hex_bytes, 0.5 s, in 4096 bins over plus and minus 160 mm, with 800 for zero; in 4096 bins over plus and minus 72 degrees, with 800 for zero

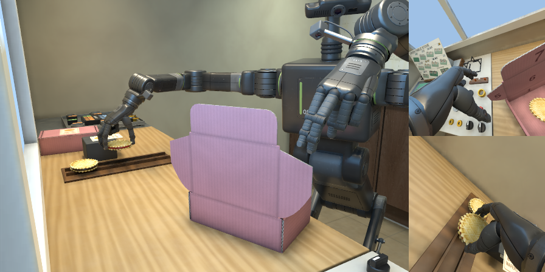R -306 295 1097, 0 100 0, -86 0 -52, 81, tips 15 -2 125, 24 95 125, 6 95 125, -10 42 59, -22 41 54. L 191 140 527, -20 98 8, 62 7 78, 96, tips 15 12 123, 24 -106 124, 7 -106 126, -10 -40 67, -22 -39 60. Base. Camera 1223, -1 24 97, 100 3 0

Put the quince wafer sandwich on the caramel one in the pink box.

8048087F08008008004EB8008008008008008008008008008008008008008008008047FE80180080080000B800800800800800800800800800800800800800800800800800800
